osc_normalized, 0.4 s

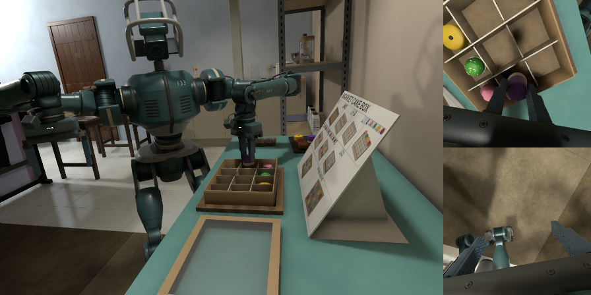R 397 -338 163, 0 0 -100, -1 -100 0, 110. L 386 197 75, 0 0 -100, -97 -24 0, 31. Base. Camera 1153 -169 373, -90 32 -29, 36 93 -9

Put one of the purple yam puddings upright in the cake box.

[0.000, 0.000, 0.000, 0.000, 0.000, 0.000, -1.00, -0.001, 0.006, -0.206, 0.000, 0.000, 0.000, 0.44, 0.000, 0.000, 0.000]
